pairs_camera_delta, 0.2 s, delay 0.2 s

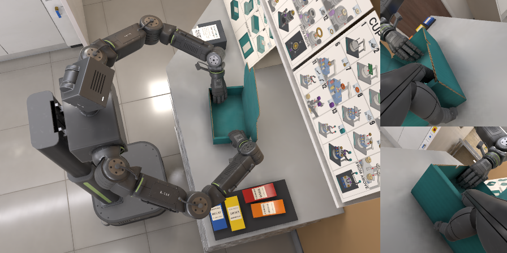R 180 67 1591, -2 26 97, -39 -89 23, 3, tips 16 36 103, 19 55 108, 3 50 107, -14 44 100, -23 43 91. L 111 -134 1668, 1 35 94, -15 -92 35, 33, tips 13 -16 104, 18 -61 105, 3 -62 105, -10 -62 102, -24 -64 92. Base. Camera 1534, -1 -35 -94

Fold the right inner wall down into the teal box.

R: position x=+0 y=+0 z=+0 rotation rx=+0.3 ry=+0.0 rz=+0.1 grip=-3 thumb thumb_x=+1 thumb_y=+28 thumb_z=-18 index index_x=+0 index_y=-8 index_z=-2 middle middle_x=+0 middle_y=-4 middle_z=-1 ring ring_x=+3 ring_y=-7 ring_z=-4 little little_x=+0 little_y=+0 little_z=+0 | L: position x=-1 y=-18 z=-48 grip=-2 thumb thumb_x=-1 thumb_y=-2 thumb_z=+1 index index_x=+0 index_y=-1 index_z=+0 middle middle_x=+0 middle_y=+0 middle_z=+0 little little_x=+0 little_y=+0 little_z=+0 | base forward=+0 left=+0 turn_left=+0.0
